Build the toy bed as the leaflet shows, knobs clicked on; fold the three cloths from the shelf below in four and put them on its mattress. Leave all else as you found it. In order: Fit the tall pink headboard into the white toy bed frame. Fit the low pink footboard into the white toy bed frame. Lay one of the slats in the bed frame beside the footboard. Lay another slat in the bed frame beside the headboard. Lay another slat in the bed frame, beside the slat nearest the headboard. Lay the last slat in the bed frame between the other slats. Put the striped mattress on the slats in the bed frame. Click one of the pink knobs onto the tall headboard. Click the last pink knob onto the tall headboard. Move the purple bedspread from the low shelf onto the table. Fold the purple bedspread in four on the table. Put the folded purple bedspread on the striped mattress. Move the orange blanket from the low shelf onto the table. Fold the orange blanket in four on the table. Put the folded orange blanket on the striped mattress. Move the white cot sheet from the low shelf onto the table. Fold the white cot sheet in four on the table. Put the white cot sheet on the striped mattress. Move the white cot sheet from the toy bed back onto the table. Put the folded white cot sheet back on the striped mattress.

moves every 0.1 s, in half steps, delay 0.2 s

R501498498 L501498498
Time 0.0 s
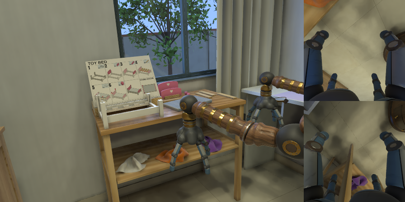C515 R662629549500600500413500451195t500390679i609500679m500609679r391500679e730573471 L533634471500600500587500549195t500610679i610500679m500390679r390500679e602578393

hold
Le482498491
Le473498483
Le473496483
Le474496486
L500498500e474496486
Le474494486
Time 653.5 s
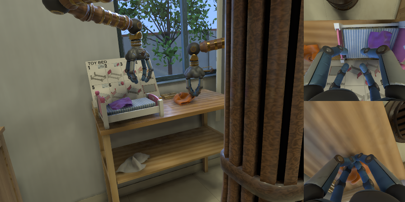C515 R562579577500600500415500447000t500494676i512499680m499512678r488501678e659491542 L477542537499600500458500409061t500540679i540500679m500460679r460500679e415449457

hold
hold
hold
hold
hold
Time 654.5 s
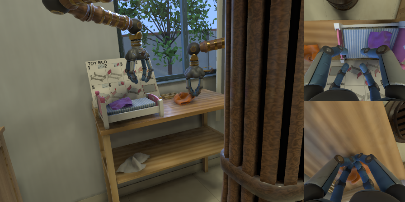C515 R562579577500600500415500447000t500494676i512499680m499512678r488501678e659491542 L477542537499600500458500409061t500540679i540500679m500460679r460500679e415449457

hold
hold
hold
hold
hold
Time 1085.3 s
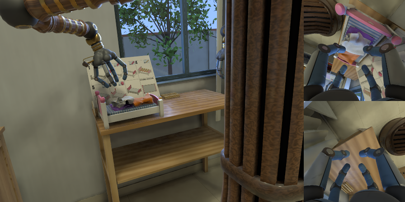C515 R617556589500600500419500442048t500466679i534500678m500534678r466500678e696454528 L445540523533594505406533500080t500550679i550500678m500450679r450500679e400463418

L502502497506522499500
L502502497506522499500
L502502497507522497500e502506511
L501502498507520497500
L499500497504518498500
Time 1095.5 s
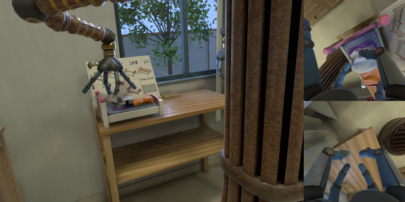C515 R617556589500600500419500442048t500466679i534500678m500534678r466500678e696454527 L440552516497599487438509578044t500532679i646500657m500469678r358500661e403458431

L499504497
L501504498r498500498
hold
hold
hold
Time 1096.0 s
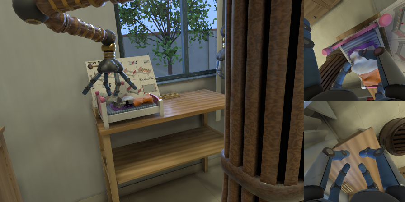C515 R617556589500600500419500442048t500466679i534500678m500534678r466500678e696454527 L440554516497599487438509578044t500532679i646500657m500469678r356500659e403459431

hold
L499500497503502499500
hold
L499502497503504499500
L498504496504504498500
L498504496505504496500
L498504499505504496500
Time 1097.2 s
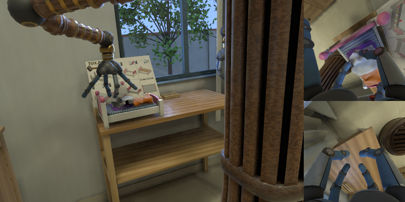C515 R617556590500600500419500442048t500466679i534500678m500534678r466500678e696454527 L440556515500600493443506582044t500532679i646500657m500469678r356500659e402461426

L498506496504504498500
L499504497506504499500
L499504497507504497500
L499504497505504496500
L499504497504504498500
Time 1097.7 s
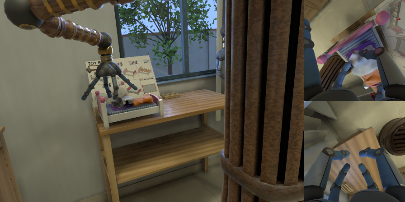C515 R617556590500600500419500442048t500466679i534500678m500534678r466500678e696454528 L439558516502600497447503585044t500532679i646500657m500469678r356500659e401463423

L498504499506504499500
L499508497506504499500e500506496
L498510496504504498500e500506496
L498512496e502510501
L499516497e502514504
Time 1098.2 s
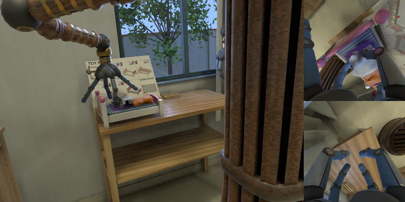C515 R617556590500600500419500442048t500466679i534500678m500534678r466500678e696454528 L439560516504600501450501587044t500532679i646500657m500469678r356500659e401465419

L501516498e503514507
L501516498e503512507
L501518498e503512507
L501518498e503512507
L499514497e503512507
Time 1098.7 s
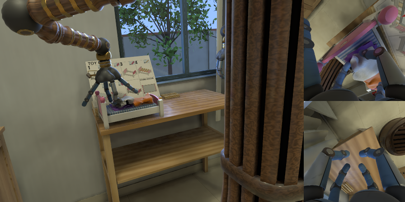C515 R617556590500600500419500442048t500466679i534500678m500534678r466500678e696454528 L439564516505600502451501587044t500532679i646500657m500469678r356500659e401468419

L499512497e503510507
L501510498e501504506
L501506498e501504506
hold
hold
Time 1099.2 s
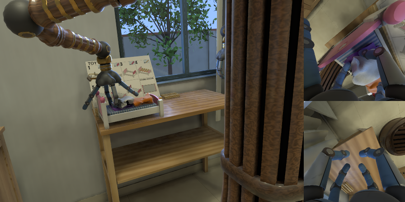C515 R617556589500600500419500442048t500466679i534500678m500534678r466500678e696454528 L439568516505600502451501587044t500532679i646500657m500469678r356500659e402470419

hold
Lt500498500m500502500r498500498
Lt500495500m500504500
hold
Lt500495500m500504500
Lt500495500m500504500
Lt500495500m500504500
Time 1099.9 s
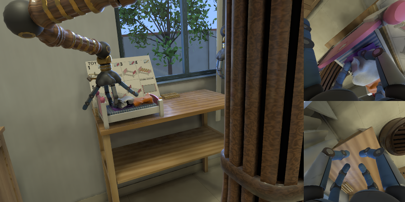C515 R617556589500600500419500442048t500466679i534500678m500534678r466500678e696454528 L439568516505600502451501587037t500528679i646500657m500472678r357500660e402470419

Lt500495500m500504500
Lt500495500m500504500
Lt500495500m500504500
Lt500495500m500505500
Lt500495500m500505500
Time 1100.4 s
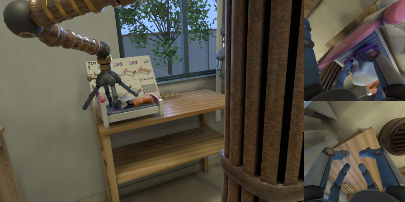C515 R617556589500600500419500442048t500466679i534500678m500534678r466500678e696454528 L439568516505600502451501587024t500520679i646500657m500477679r357500660e402470419

Lt500495500m500505500
Lt500495500m500505500
Lt500494500m500505500
Lt500494500m500506500
Lt500494499m500506499
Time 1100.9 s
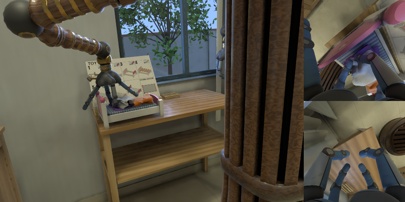C515 R617556589500600500419500442048t500466679i534500678m500534678r466500678e696454528 L439568516505600502451501587009t500513679i646500657m500484679r357500660e402470419

Lt500493500m500506499
Lt500493500m500507500
Lm500509500
Lt500493498m500508496
Lt500489495i496500504m500513492r500500499
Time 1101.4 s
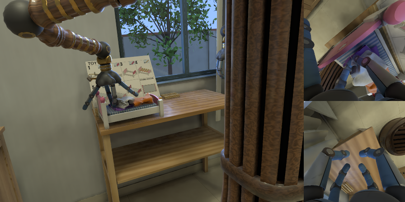C515 R617556589500600500419500442048t500466679i534500678m500534678r466500678e696454528 L439568516505600502451501587000t500506682i646500657m500487682r357500660e402470419

Lt500486493i493500506m500517489r504500504
Li492500506r507500506
Li492500506r507500506
L501498498i492500506r507500505
Li492500505r506500504
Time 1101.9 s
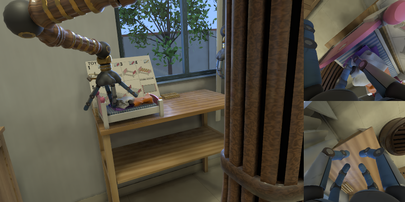C515 R617556589500600500419500442048t500466679i534500678m500534678r466500678e696454528 L439568516505600502451501587000t500505682i639500663m500487682r362500664e402470419

Li492500505r503500502
L500498500i492500505
Li492500505r498500499
L503498499i491500505
hold
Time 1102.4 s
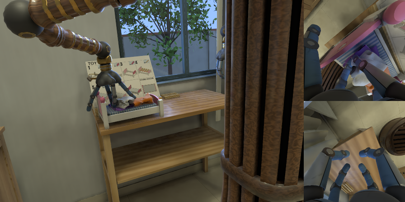C515 R617556589500600500419500442048t500466679i534500678m500534678r466500678e696454528 L439568516505600502451501587000t500505682i629500670m500487682r373500672e402470419

Li495500502
Li496500502
L501498498
hold
hold
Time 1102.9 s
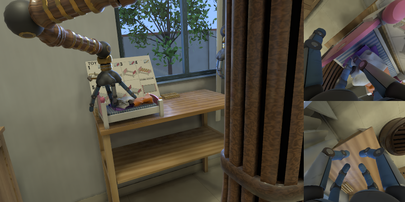C515 R617556589500600500419500442048t500466679i534500678m500534678r466500678e696454528 L439568516505600502451501587000t500505682i617500677m500487682r371500671e402470420

L501498498
hold
hold
L501498498
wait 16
L500496500t500484492i501500499m500523486r499500499
L500494500t500483490i500500499m500525484
L498492499r501500500
L498492499t500483491r504500502
L497490501r505500503
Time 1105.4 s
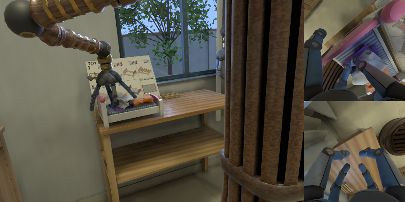C515 R617556589500600500419500442048t500466679i534500678m500534678r466500678e696454528 L440567516505600502451501587000t500504681i616500677m500487682r371500671e402470420

L498488503i500500501r506500503
L498486503
L497486501r504500502
L497488501r504500502
L499490502r504500502
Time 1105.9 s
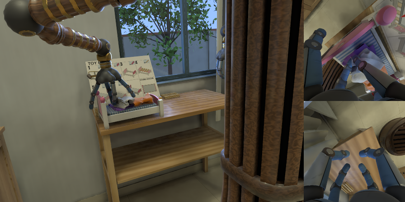C515 R617556589500600500419500442048t500466679i534500678m500534678r466500678e696454528 L439565517505600502451501587000t500504681i616500677m500487682r378500675e402469420

L500492500
L498494499r502500501
hold
hold
L501498498r501500500
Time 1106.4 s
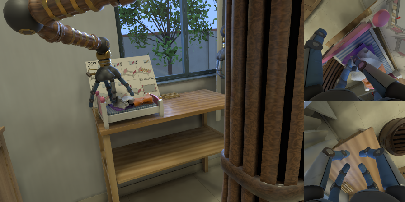C515 R617556589500600500419500442048t500466679i534500678m500534678r466500678e696454528 L438563518505600502451501587000t500504681i616500677m499487682r383500677e401467421

hold
Lr501500500
hold
hold
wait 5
Lm501525485
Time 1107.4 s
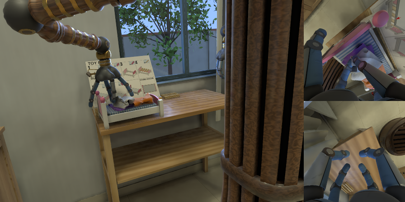C515 R617556589500600500419500442048t500466679i534500678m500534678r466500678e696454528 L438562518505600502451501587000t500504681i616500677m499487682r385500677e401467421

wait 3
L498498499500502500500
L497498501500504500500
L498498503500504500500
L498498503502504501500
L498498503502506501500
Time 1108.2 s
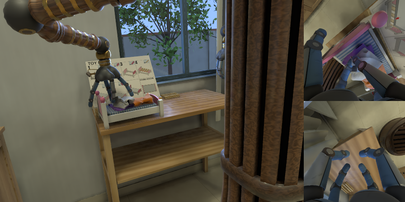C515 R617556589500600500419500442048t500466679i534500678m500534678r466500678e696454528 L438562518505600502452501588000t500503681i616500677m499488682r385500677e401467421

L498498503500506500500
L497496505500506500500
L495496504500506500500
L495498504500506500500
L495498504503506499500
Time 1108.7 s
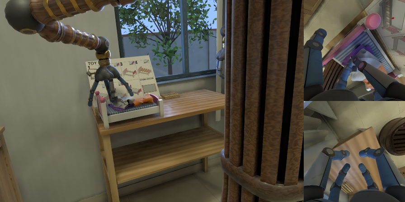C515 R617556589500600500419500442048t500466679i534500678m500534678r466500678e696454528 L437562520505600502456501590000t500503681i616500677m499488682r385500677e402467422

L498498503503506499500
L496498502500506500500
L497498505500506500500
L497498505500506500500
L495498504500506500500
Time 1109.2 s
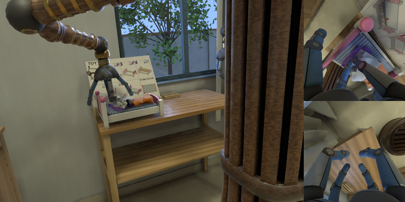C515 R617556589500600500419500442048t500466679i534500678m500534678r466500678e696454528 L436562521505600502461500592000t500503681i616500677m499488682r385500677e402467423

L495498504502506501500
L498498503502506501500
L498500503500506500500
L497500505500506500500
L497500505500506500500
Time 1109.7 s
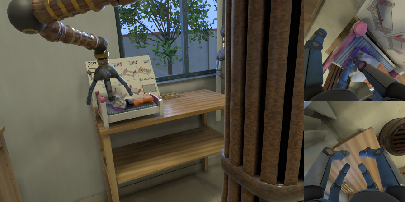C515 R617556589500600500419500442048t500466679i534500678m500534678r466500678e696454528 L435562523505600502467499595000t500503681i616500677m499488681r385500677e402467424

L497502505500506500500
L497502505501506503500
L498502506501506503500e504494517
L500502504500506500500
L498502503500506500500
